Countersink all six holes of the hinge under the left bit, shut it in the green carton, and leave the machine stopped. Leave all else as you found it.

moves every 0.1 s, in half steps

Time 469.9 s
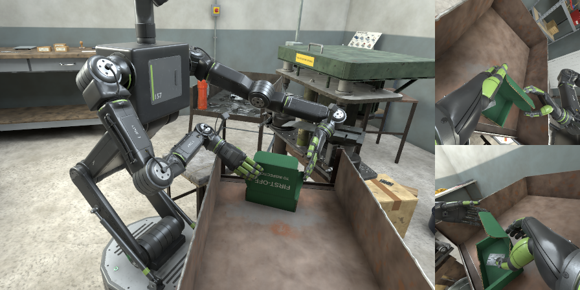C524 R537622477576560525535494407062t515508624i521585625m504585625r488586622l473588609e458602422 L569609480404527502488449585030t555396575i527356597m504347602r482355598l460377585e545570529

hold
hold
Lr500497496
Lr500498497
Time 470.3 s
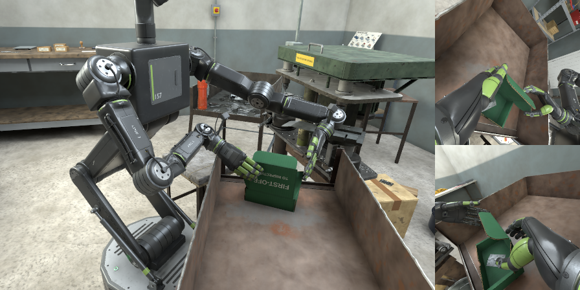C524 R537622477576560525535494407062t515508624i521585625m504585625r488586622l473588609e458602422 L568609480404527502487449585030t555396575i527356597m504347602r482357601l460377585e545570529

R496498499502498500500t500499500i500502500m500502500r500502500l500501500 Lr500497496
R492498501504492499500 Lr500500499
R486500498504484499500t500494500i500506500m500506500r500506500l500503499 Lr500498497
R483500495504476499500l500504499 Lr500497496
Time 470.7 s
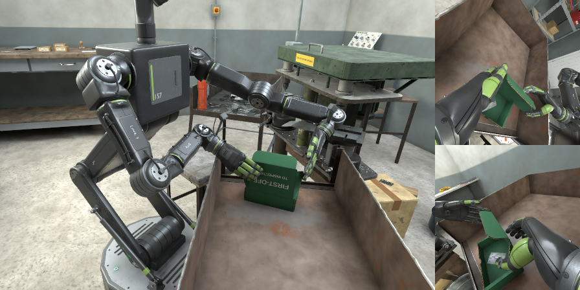C524 R536622477574559531541496409066t515507625i521588625m504588625r487588622l473590609e456602419 L569609480404527502487449585030t555396575i527356597m504347602r483359602l460377585e545570529

R481498491504472499500t500490500i500509500m500509500r500509500l500508497 Lr500496496
R480498484502472500500i500506500
R487498483502476500500t500493500i500506500m500506500r500506500l500505498e483472446 Lr500497496
R496498487502482500500 Lr500498497
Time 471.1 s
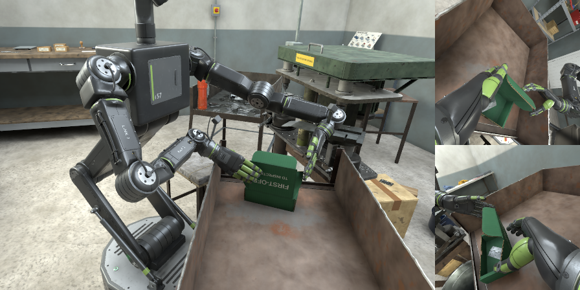C524 R532622475567559546558498418085t515496624i521597625m504597625r487597622l472598606e450597407 L568609480404527502487449585030t555396575i527356597m504347602r483355598l460377585e545570529

R499498492500490500500t500499500 Lr500500499
L498496500
R498498498500498500500 Lr500501501
hold
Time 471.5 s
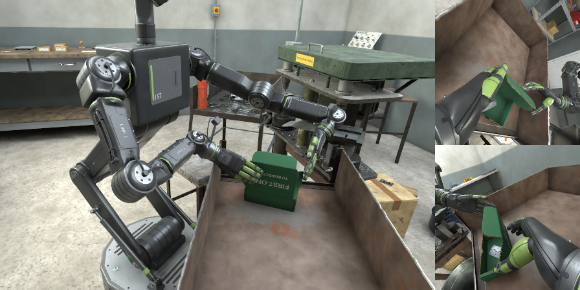C524 R532622474564559549562498421088t515495624i521599625m504598625r487599622l472599605e450595404 L569609480404527502487449585030t555396575i527356597m504347602r483355597l460377585e545570529

hold
hold
R501498496500494500500 L494498497500496500500
R502498490500490500500 L489498496500490500500
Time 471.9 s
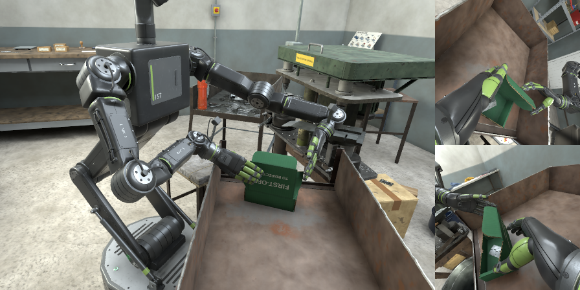C524 R533622474563559551563498423088t515495624i521599625m504598625r487599622l472599605e450595403 L568609480404527501487449585030t555396575i527356597m504347602r483355597l460377585e545571530

R502498486500492500500 L486498498500486500500
R506498491502494498500 L484496497498484500500
R509498495 L487496496498486500500
R511498498 L488496498500490500500
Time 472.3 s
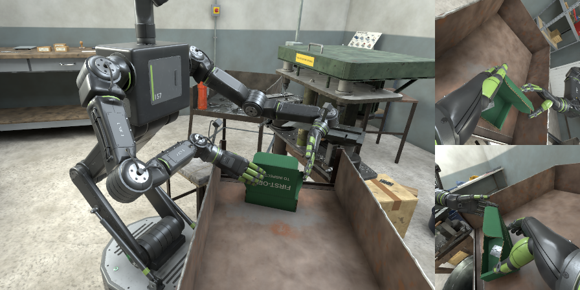C524 R534622472561558554567499426089t515495624i521599625m504598625r487599622l472599605e448593400 L566609479404527491478450583030t555396575i527356597m504347602r483355597l460377585e541582539

R512498502 L490496498500494500500
R511498504 L489498502
R511498504 L489498504
R512498502 L489498502
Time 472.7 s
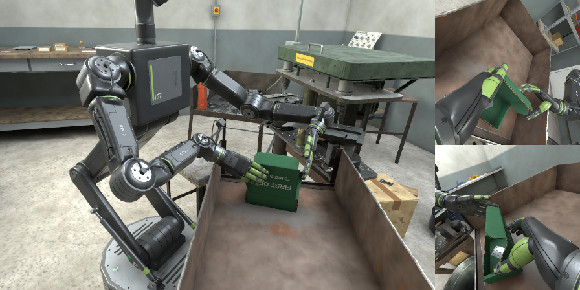C524 R537622473561558554567499426089t515494624i521599625m504598625r487599622l472599605e450593402 L564609479405527488475450583030t555396575i527356597m504347602r483355597l460377585e539586542

R512498502t499502500e514492502 L489498502
R510498502 L492498501
R506498501
Rt500503501 L494498499r500501502
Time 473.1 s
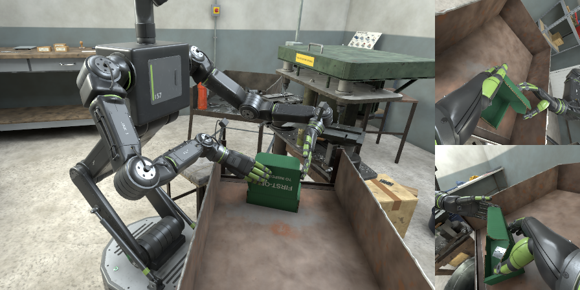C524 R539622473561558554567499426090t515494624i520599625m504598625r487599622l472599605e452592402 L564609480405528488475450583030t555396575i527356597m504346602r482354596l460377585e538586543

Lr500502502
Lr500502503
Rt500504501 Lr500501501
Lm500501501r500502502
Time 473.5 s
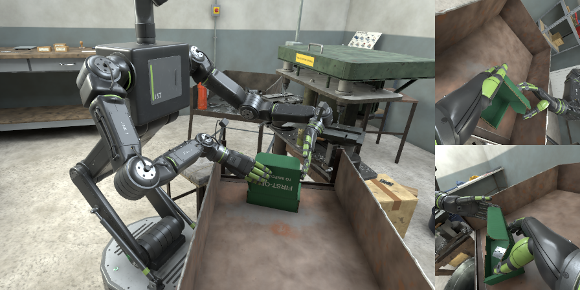C524 R539622473561558554567499426090t515494624i520599625m504598625r487599622l472599605e452592402 L563609480405528488475450583030t555396575i527356597m504346601r482354597l460377585e538587543

Rt501505501i501500500 Li499500500r500503503
R504498499 L494498499500500502500r500502502
R508498499i501499500 L492498499500496502500m500501502r500502502
R510498500 L492498499500494502500i500501500
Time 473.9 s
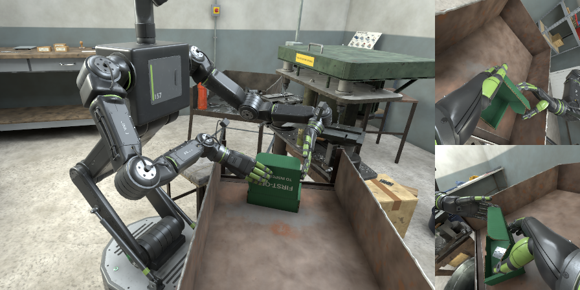C524 R540622473561558554567499425089t515494624i521599625m504598625r487599622l472599605e453592402 L563609479405527486473450582031t555396575i526355596m504346601r482355597l460377585e538588544

R510498500 L490498498500496502500
R511498498500500500500 L490498498500496502500m500501502r501502503
R513498498t499505501i502499501 L490498498500496500500m500503503
R513498498498502500500t499506501 L490498498500498502500i500501500
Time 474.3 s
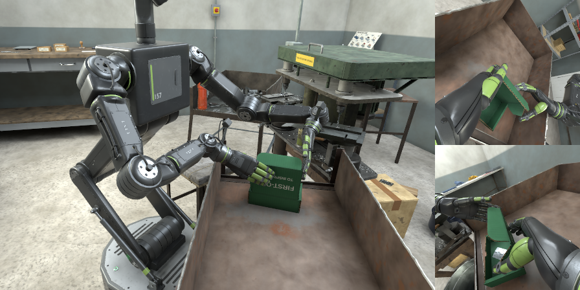C524 R542622473562558553566499425090t516494624i520599625m504598625r487599622l472599605e454592403 L563609479406528481469450581032t555396575i527355594m504345600r482355597l460377585e536590546

R511498498i502499501 L490498498500498502500m501506506r501502502
Li501500500m501506507r501502502
Rt498507501 Li500502503m501502502r501501501
Li500501503
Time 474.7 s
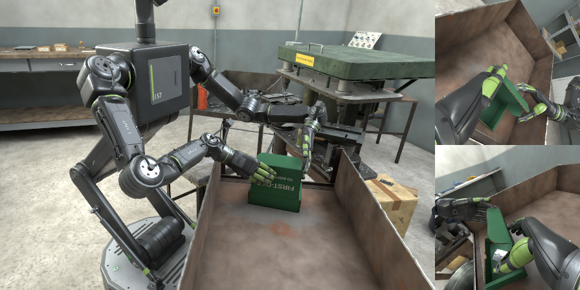C524 R543622473562559552565498424089t516494624i520599625m504598625r487599622l472599605e455592404 L563609479407528478466450580030t555396575i527356595m504347602r482356599l460377585e535591547

Rt498507501 Lr501500500
Ri503498500 Li500499500m501506505
Li500501501m502502500r501500500
R500498500500504498500 Lr500500499
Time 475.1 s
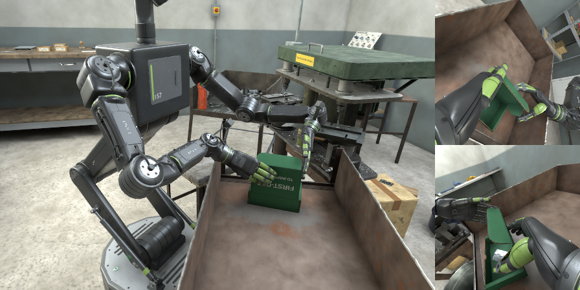C524 R543622473562559552565498424089t516495624i521599625m504598625r487599622l472599605e455592404 L563609479406528478466450580031t555396575i527355596m504346602r483356598l460377585e535591547

R498496500500508498500t497507501 Lm502505503
R498496500500508500500i502498501 Lm501503501
R500498498500506500500 Lm501500498r500501502
R505498497i501499501 Li499501501m501498498
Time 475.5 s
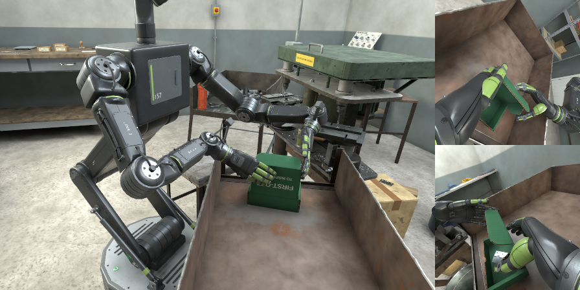C524 R543622472566558548560499420086t514497625i522598626m504598625r487599622l472599605e455594406 L562609479406528479467450580030t555396575i527356596m505347599r483355597l460377585e535591547

R507498497t499504500i500499500 Li499501502m501502503r500501502
R509498497500502498500 Lm500501502r500501502
R509498497t500503501 Li499502503m499499500
Rt500503501 Li500501501m499499500r500502502
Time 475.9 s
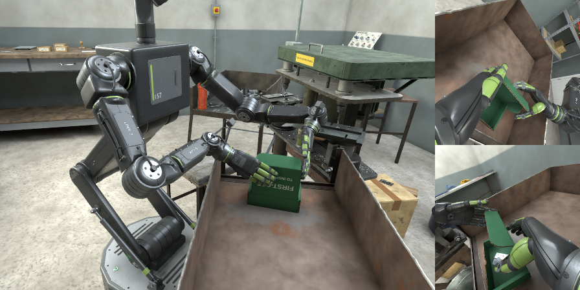C524 R545622472567558547559499419085t514497624i522597626m504598625r487599622l472599605e455594407 L562609479406527479468450580031t555396575i527355596m505346599r482354597l460377585e535591547

R502498498t500502501i500501500 Lm499500501r500504504
Rt501502500 Li500501501m500502504r500503503
Ri499501500 Li500502502m500502503r500501501
Rt501502500 Li500502502r500501501
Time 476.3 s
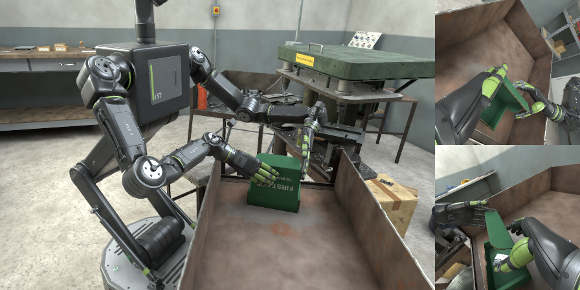C524 R546622472567558547559498419087t514497624i522598626m504598625r487599622l472599605e456594407 L562609479406527480468450580031t555396575i527356596m504345601r482355598l460377585e535591547

Rt501501500 Li499503503m500501500
Lm500501501
hold
Li500501501
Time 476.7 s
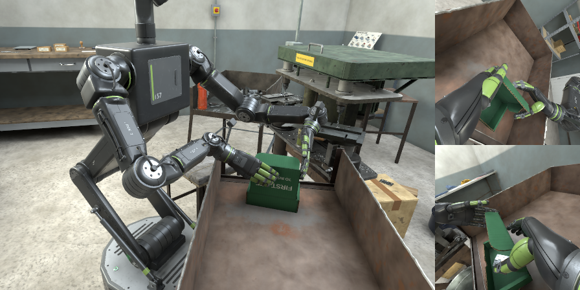C524 R546622472566558547559498419088t514496624i521598626m504598625r487599622l472599605e456594407 L562609479406527480468450580029t555396575i526358598m504347602r482355597l460377585e535591546

Rt501502501
R498498500498500500500e507492497 L496498501
R498498502494496501500e511490496 L495498507504500501500
R501498506489492502500t501502501 L496500513506498499500
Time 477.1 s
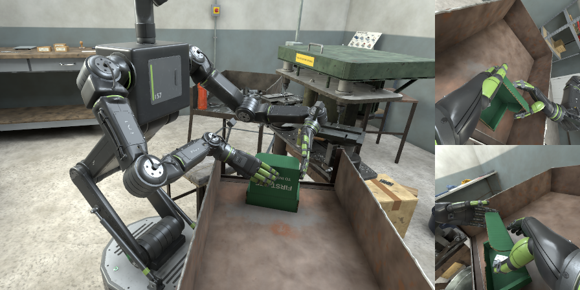C524 R546622472566559547560497420088t515495624i521598626m504598625r487599622l472599605e457593407 L562609479406527480468449580029t555396575i527358598m505347602r482355597l460377585e535591547

R500498510485488504500 L497500518506498499500
R502498513481486503500 L497500518506498499500i499500500
R504500515477482504500 L497502518508500499500
R503502519475482506500 L497502516510500500500
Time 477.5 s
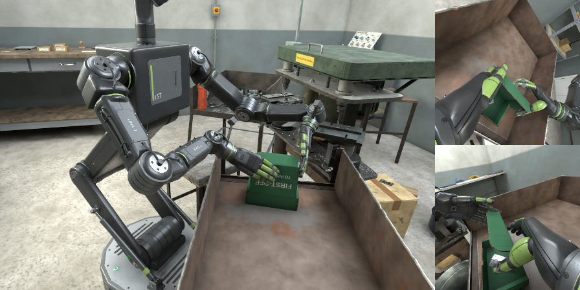C524 R546623475559567545568488428089t516494625i521599626m504598625r487599622l472599605e460590406 L562609483407530480466446577030t555396575i527357597m505346602r483355597l460377585e535591550

R502504521475484506500t499502500m500499500r500497500l500498501e533476510 L498502514510500500500
R503504519477488506500t498505501i500497501m500498500r500494500l500496502 L498504514510500500500i500499500r500502502e506490513
R502502514483490505500t498507501i501495501r500495500 L500504512508500499500e507488516
R500502510489492504500m500498500r500497500l500497501 L498502510506502501500m499501501e508490512
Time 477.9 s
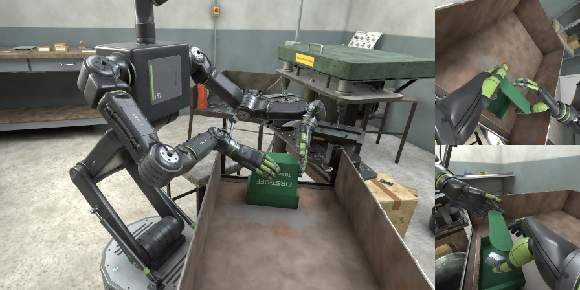C524 R547624478552576538575480437087t516495625i520599625m504597625r487594622l472595607e466586409 L562611486407532481465441573030t555396575i526356597m505346601r483356598l460377585e535590553

Ri501495501 L497498504504502501500m499501502r499501501e505492505
Rt498504501
R498500502t498501500i500497500
R498500502t498499500i500498500m500501500 Lm500501501
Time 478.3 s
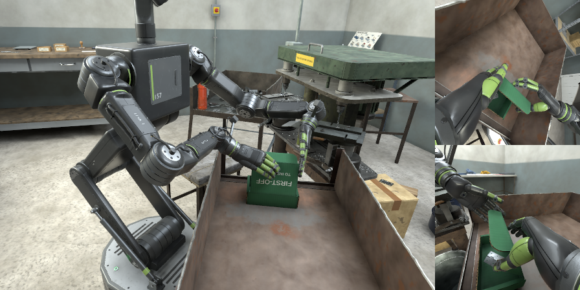C524 R547624479551578537576479438084t516497625i521599625m504596625r487593622l472594607e467585409 L563611487407533482465440572030t555396575i526356597m504346601r482356598l460377585e536589554

L494498499
Rt499499500 L492498499500494502500
Rt500501500 L490498498500488502500m500500499
R499506508499498496500t500504500i501497501 L488498500502482500500m500501500
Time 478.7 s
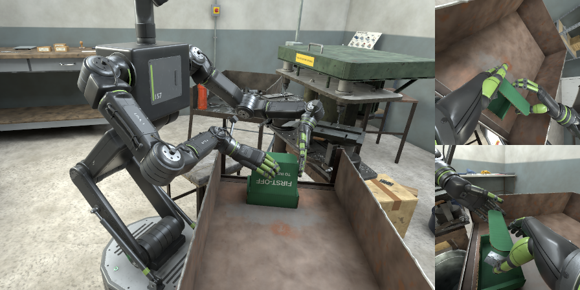C524 R547624479551578537576480439089t515494625i521599625m504596625r487593622l472594607e467585409 L562611487408532478462440571030t555396575i526356597m504346601r482355597l460377585e535590556

R500512514495496493500t500506501i500496501m500499500 L486498502502478500500m500502502
R499514516493496493500t500505501 L487498504504482501500m500501502
R501512516491496494500t500502500i500496501 L491500507506488501500m501501502
R501514516486496498500t500499500i500497501m500501500 L496504513510492502500
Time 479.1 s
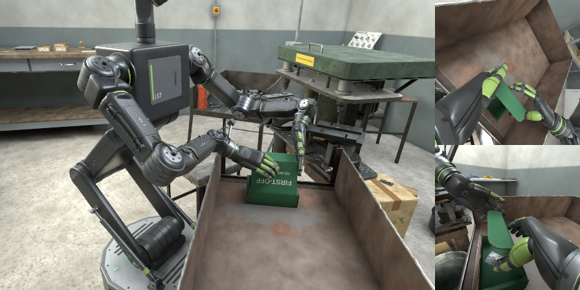C524 R547626482554577535576473442086t516497625i521600625m504596625r487593622l472594607e468587412 L560611487412534467453438563031t555396575i526356597m504346601r481355597l460377585e531593562

R499514516484498499500 L497506518514498500500m501501501r501502503
R500510514486498502500 L499506518514500500500
R500506510488498500500 L500504514512500502500m499501501
R499502506t500504501i500496501 L499500508
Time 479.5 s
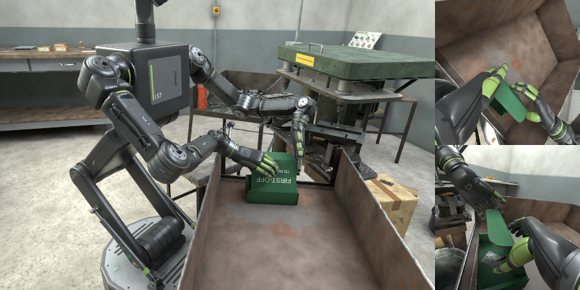C524 R548629484554580527577466446089t516494625i521599625m504597625r487593622l472594607e470588416 L561613491412536469452432556030t555396575i526356597m505346601r483355598l460377585e531592565

Rt500506501i500496501m500499500 Lm499502501r500501501
R498500500t500506501i500495501 Lr499500500
Rt500505501 Lm499501501
Rm500499500 Lm499502503
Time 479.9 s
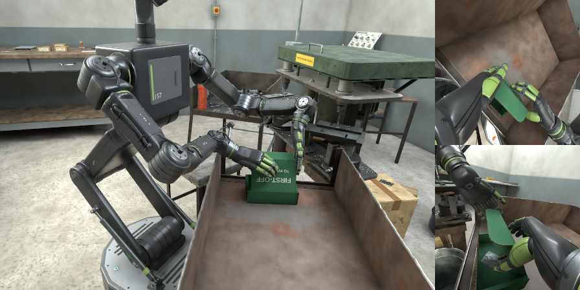C524 R548629485554580526577466446085t516497625i521599626m504596625r487593622l472594607e470588416 L561613491412536469452432555030t555396575i526356597m504347601r483355597l460377585e531592565

Rt499501500i500496500r500499500
Rt499500499i500497500 Lm500502502r499500500
Rt499499499m500501500 L496498499502500500500
R500502502500494502500t499499500i500498501 L495500503504500501500m500501501r500501501
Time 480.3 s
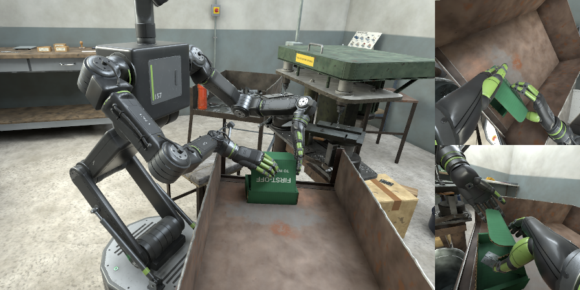C524 R548629485554580526577466446086t516496625i521599625m504595625r488592622l472594607e470588416 L561613491412537469452432555030t555396575i526356597m504347602r482354597l460377585e531592565

R500502502499488504500e506484489 L495502507506498501500m500502502r500501501
R499506504499482506500 L494504511508494501500m500502503
R501508508497478508500 L496506513510494502500m499502503
R500508512488478510500t500504500 L498506514514496500500
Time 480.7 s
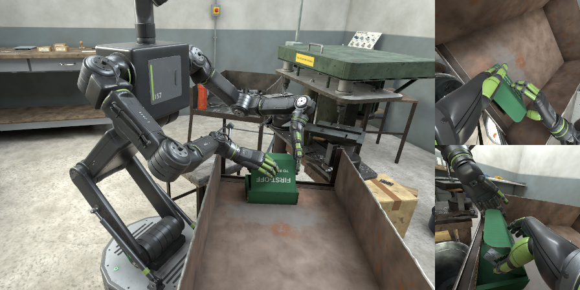C524 R547631486548582531584468456089t516493624i521600625m504596625r488592622l472594607e471585414 L560614493413538468451429550030t555396575i526356597m505346602r482355597l460377585e531592567

R498506514480480513500t500505501i500496501m500499500 L498506510516500501500
R498504514477482514500t499506501e531466509 L501504508514500502500m498502502
R498504512480484513500t499504500e529468511 L501504504512500502500r500501501
R499504508486490510500t499502500e521476510 L502502502510500500500
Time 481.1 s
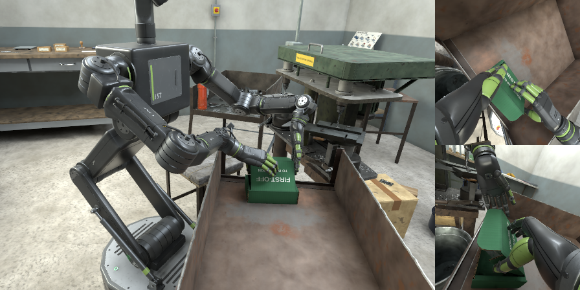C524 R547632488536590523591470472087t515496625i520600625m504596625r488592622l472594607e476579415 L561616495413541472451424542030t555396575i526356597m504347603r482355597l460377585e532590566

R497502506491492507500i501497500 L500500502508500499500
Rt500501500m500501500 L498498502504500501500
R498500502 Lm499500500
R498500502500500502500t500501500
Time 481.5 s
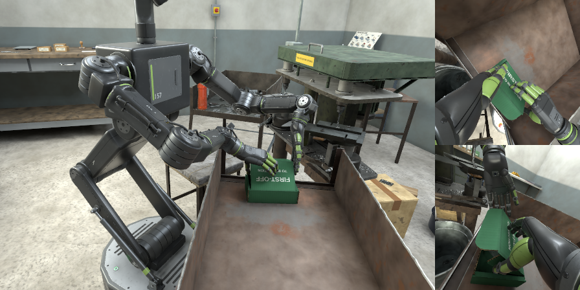C524 R547633489533592520593472476089t515494624i521601624m504596625r488592622l472594607e478577416 L561616496413541474451422539030t555396575i526356597m504347603r482355597l460377585e533590566

hold
Lm500500501
hold
L500498498m501500500
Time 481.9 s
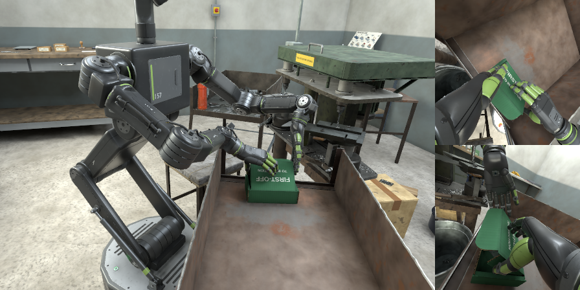C524 R547633489533592520593472476090t515494624i521601624m504596625r488592622l472594607e478577416 L561616496413541474451422539030t555396575i526356597m503347603r482355597l460377585e533590566

R498500502497496504500 L510496500m501499498r501501501
R497500504495492505500 L520492499
R497502508491488507500 L524484500m500500499
R496504510486486510500 L522472500r500499499
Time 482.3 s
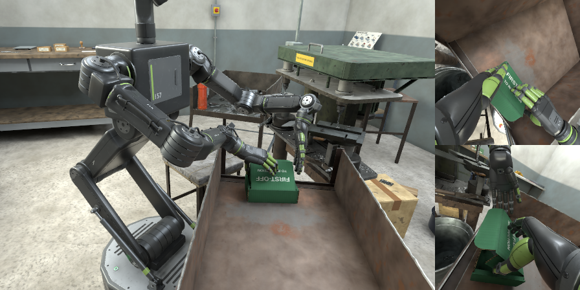C524 R546633489529594518595474481090t516494624i521601624m504596625r488592622l472594607e479575417 L565615496413541474451422539030t555396575i526356597m504346601r483356598l460377585e535588564

R496504510486488512500 L514452500e522470502
R497504508486490512500 L508436501e526456517
R497504506488494508500 L507430505499502494500e523454520
R497502506493496507500t499502500i500495501m500499500r500498500l500498501 L508438510498506489500e518464515
